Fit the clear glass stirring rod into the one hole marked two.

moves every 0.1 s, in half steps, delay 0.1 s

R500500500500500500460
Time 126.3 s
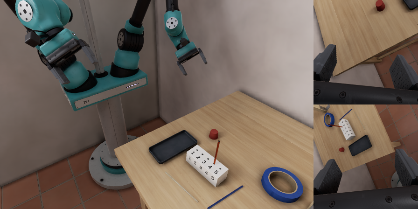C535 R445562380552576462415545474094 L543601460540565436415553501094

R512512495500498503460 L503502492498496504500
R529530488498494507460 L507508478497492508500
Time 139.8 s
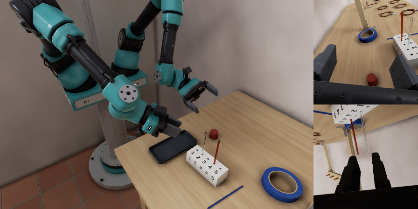C535 R517611371588546489513499599024 L547611408556510418423543453094

done
